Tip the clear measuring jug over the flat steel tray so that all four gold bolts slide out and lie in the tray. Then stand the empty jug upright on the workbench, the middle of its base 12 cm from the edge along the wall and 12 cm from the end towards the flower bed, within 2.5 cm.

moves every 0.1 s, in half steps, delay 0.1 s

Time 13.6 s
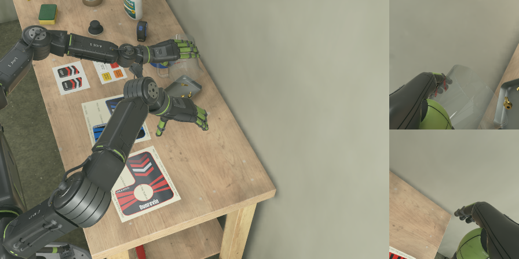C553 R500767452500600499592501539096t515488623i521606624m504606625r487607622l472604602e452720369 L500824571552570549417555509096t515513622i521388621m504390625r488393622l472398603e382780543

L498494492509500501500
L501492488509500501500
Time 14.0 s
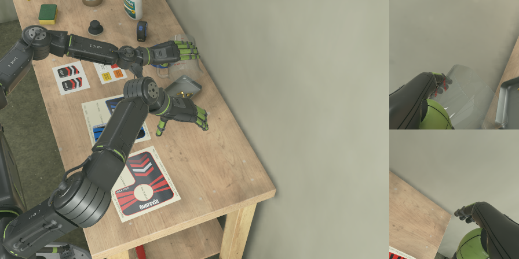C553 R500767452500600499592501539096t515488623i521606624m504606625r487607622l472604602e452720369 L500823570551567554417553513096t516513622i521388621m505390625r488394622l472398603e382780543

hold
hold
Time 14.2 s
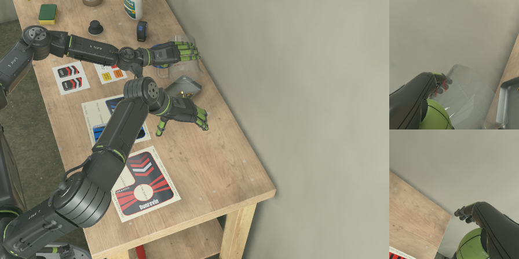C553 R500767452500600499592501539096t515488623i521606624m504606625r487607622l472604602e452720369 L500823570551567554416553513096t516513622i521388621m505390625r488394622l472398603e382780543

hold
L497498501496500499500
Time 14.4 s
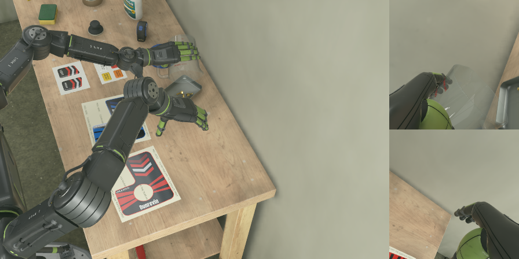C553 R500767452500600499592501539096t515488623i521606624m504606625r487607622l472604602e452720369 L500823570551567554416553513096t516513622i521388621m505390625r488394622l472398603e382780543

L497498505491500499500
L497500512482500498500
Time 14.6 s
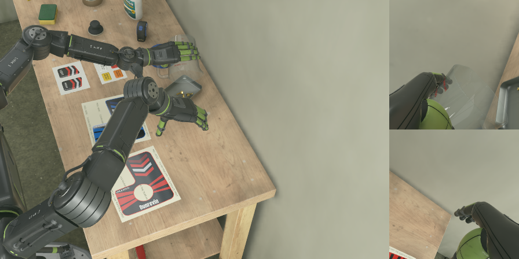C553 R500767452500600499592501539096t515488623i521606624m504606625r487607622l472604602e452720369 L500823571551568552416554512096t516513622i521388621m505390625r488394622l472398603e382780543

L495502518473500497500
L496506521469500496500
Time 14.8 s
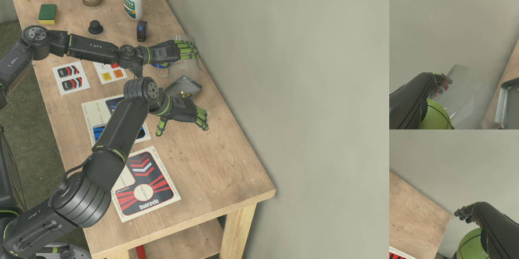C553 R500767452500600499592501539096t515488623i521606624m504606625r487607622l472604602e452720369 L500824572552571547417555508096t516513622i521388621m505390625r488394622l472398603e382780543

L496506524465500495500
L497500522463500497500
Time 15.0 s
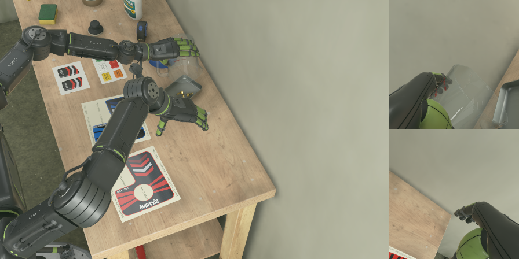C553 R500767452500600499592501539096t515488623i521606624m504606625r487607622l472604602e452720369 L499825574553576538418557501096t516513622i521388621m505390625r488394622l472398603e382781543

L496492521465500495500
L497482515465500495500
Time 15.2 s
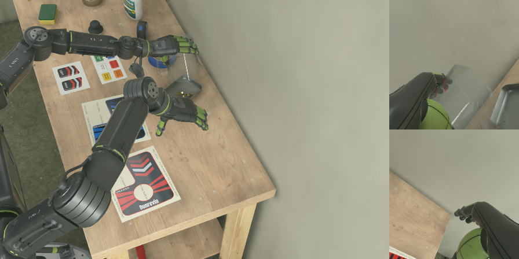C553 R500767452500600499592501539096t515488623i521606624m504606625r487607622l472604602e452720369 L499826577554580527418557493096t516513622i521388621m505391625r488394622l472398603e384779542

L501476506463500497500
L507470490465500495500
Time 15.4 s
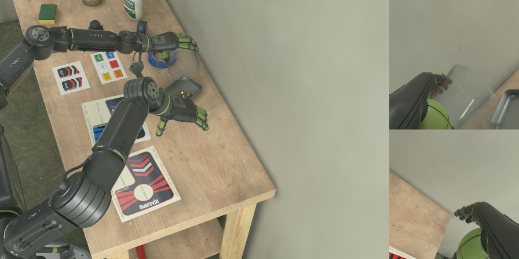C553 R500767452500600499592501539096t515488623i521606624m504606625r487607622l472604602e452720368 L500824578555583512419556483096t516513622i521388621m505391625r488394622l472398603e386776541

L511472473465500495500
L516476458463502497500
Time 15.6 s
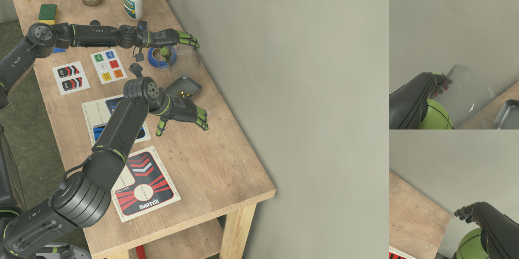C553 R500767452500600499592501539096t515488623i521606624m504606625r487607622l472604602e452720368 L501821575556583501420555475096t516513622i521388621m505391625r488394622l472398603e388774540

L522476445463502497500
L526478428463502497500
